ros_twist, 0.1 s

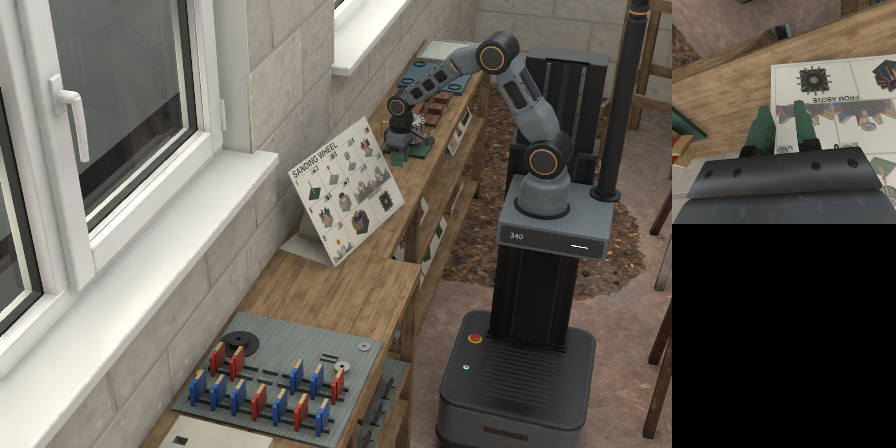R -13 -441 165, -1 -1 -100, 99 -12 -1, 26. Base. Camera 2335 137 1437, -81 -27 -53, -32 95 0

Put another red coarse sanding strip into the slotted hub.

twist: {linear: {x: 0.000, y: 0.000, z: 0.000}, angular: {x: 0.00, y: 0.00, z: 0.00}}
gripper: {position: 0.026}
cmd_vel: {linear: {x: 0.204, y: 0.000}, angular: {z: 0.00}}
